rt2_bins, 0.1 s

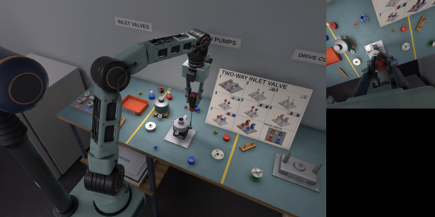R 493 -142 240, 0 -1 -100, -9 -100 1, 31. Base. Camera -224 -368 868, 65 35 -68, 45 -89 -2

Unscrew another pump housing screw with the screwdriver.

0 128 129 128 128 128 170 255 128 128 128
